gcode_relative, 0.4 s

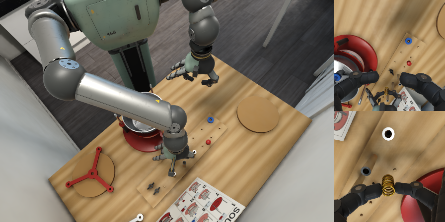R 601 11 87, 0 0 -100, -49 -87 0, 15, tips 0 -19 128, 23 88 140, 0 14 131, -23 88 140. L 426 170 282, 1 0 -100, 68 73 0, 28, tips 0 23 129, 23 -102 129, 0 -22 130, -23 -102 129. Base. Camera 766 -39 873, -42 10 -90, 37 93 -7

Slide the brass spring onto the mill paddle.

T1 G91 G1 X-30.1 Y-8.5 Z75.3 A-0.2 B0.1 C-0.4 S0.5
T2 G91 G1 X0.0 Y0.0 Z0.0 A0.0 B0.0 C0.0 S27.9
